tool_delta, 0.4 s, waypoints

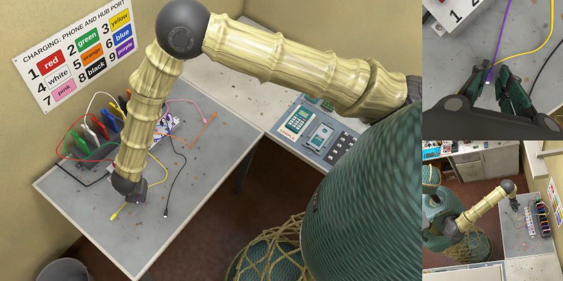R -179 1086 449, 1 98 21, 100 0 -9, 23. Camera 1117, 6 84 53, 100 -7 0

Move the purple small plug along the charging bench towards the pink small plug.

R498499509500503499486
